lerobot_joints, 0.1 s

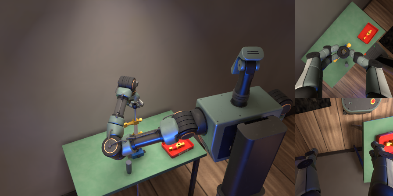R joints 0 -9 114 -10 -114 -94, 401 -201 154, 0 0 -100, 0 100 0, 126, tips 0 -75 146, 12 74 147, -12 74 147. L joints 21 62 122 79 -98 81, 471 338 425, 33 -24 -91, -68 -73 -6, 22, tips 0 20 144, 12 -19 146, -12 -19 146. Torso joints 735. Base. Camera -681 652 1422, 74 -25 -62, -32 -95 0
{"right_j1.pos": -0.2, "right_j2.pos": -9.4, "right_j3.pos": 114.3, "right_j4.pos": -10.3, "right_j5.pos": -113.8, "right_j6.pos": -94.2, "right_grip.pos": 100, "right_thumb_x.pos": 0.0, "right_thumb_y.pos": -74.9, "right_thumb_z.pos": 145.6, "right_index_x.pos": 11.5, "right_index_y.pos": 73.6, "right_index_z.pos": 146.7, "right_middle_x.pos": -11.5, "right_middle_y.pos": 73.6, "right_middle_z.pos": 146.7, "left_j1.pos": 21.1, "left_j2.pos": 62.1, "left_j3.pos": 122.4, "left_j4.pos": 78.6, "left_j5.pos": -98.2, "left_j6.pos": 80.7, "left_grip.pos": 18, "left_thumb_x.pos": 0.0, "left_thumb_y.pos": 20.3, "left_thumb_z.pos": 144.5, "left_index_x.pos": 11.5, "left_index_y.pos": -19.0, "left_index_z.pos": 146.4, "left_middle_x.pos": -11.5, "left_middle_y.pos": -18.9, "left_middle_z.pos": 146.1, "t1.pos": 735.4, "forward.pos": 0.0, "left.pos": 0.0, "turn_left.pos": 0.0}

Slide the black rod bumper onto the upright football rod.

{"right_j1.pos": -0.2, "right_j2.pos": -9.4, "right_j3.pos": 114.3, "right_j4.pos": -10.3, "right_j5.pos": -113.8, "right_j6.pos": -94.2, "right_grip.pos": 100, "right_thumb_x.pos": 0.0, "right_thumb_y.pos": -74.9, "right_thumb_z.pos": 145.6, "right_index_x.pos": 11.5, "right_index_y.pos": 73.6, "right_index_z.pos": 146.8, "right_middle_x.pos": -11.5, "right_middle_y.pos": 73.6, "right_middle_z.pos": 146.8, "left_j1.pos": 20.2, "left_j2.pos": 62.4, "left_j3.pos": 122.7, "left_j4.pos": 78.4, "left_j5.pos": -97.3, "left_j6.pos": 80.7, "left_grip.pos": 6, "left_thumb_x.pos": 0.0, "left_thumb_y.pos": 1.2, "left_thumb_z.pos": 135.9, "left_index_x.pos": 11.5, "left_index_y.pos": -1.1, "left_index_z.pos": 139.5, "left_middle_x.pos": -11.5, "left_middle_y.pos": -2.6, "left_middle_z.pos": 140.1, "t1.pos": 735.4, "forward.pos": 0.0, "left.pos": 0.0, "turn_left.pos": 0.0}
